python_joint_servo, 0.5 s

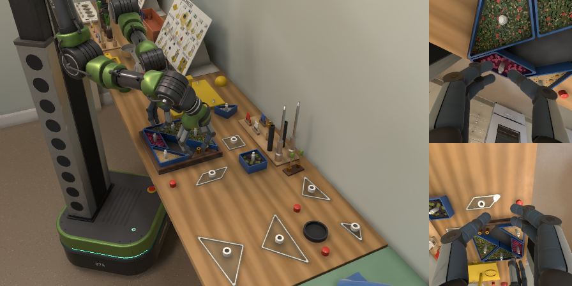R joints 21 5 93 32 -76 122, 517 -335 971, -3 -2 -100, -82 -58 3, 32, tips 0 -25 146, 12 24 147, -12 24 146. L joints -54 4 82 -6 -56 -155, 332 -149 900, -19 -1 -98, 82 -56 -16, 21, tips 0 21 145, 12 -20 147, -12 -15 146. Torso joints 818. Base. Camera 769 -1292 1774, -16 77 -62, 98 20 0
right.servo_j([0.370, 0.079, 1.628, 0.555, -1.334, 2.125])
right.gripper.move(0.032)
right.move_thumb(0.000, -0.025, 0.146)
right.move_index(0.012, 0.024, 0.147)
right.move_middle(-0.012, 0.024, 0.146)
left.servo_j([-0.946, 0.073, 1.439, -0.113, -0.972, -2.707])
left.gripper.move(0.021)
left.move_thumb(0.000, 0.021, 0.145)
left.move_index(0.012, -0.020, 0.147)
left.move_middle(-0.012, -0.015, 0.146)
torso.move(0.818)
base.move(0.000, 0.000, 0.000)

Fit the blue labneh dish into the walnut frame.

right.move_middle(-0.012, 0.023, 0.147)
left.servo_j([-0.641, 0.027, 1.504, -0.144, -0.982, -2.761])
left.gripper.move(0.026)
left.move_thumb(0.000, 0.022, 0.145)
left.move_index(0.012, -0.021, 0.147)
left.move_middle(-0.012, -0.020, 0.147)
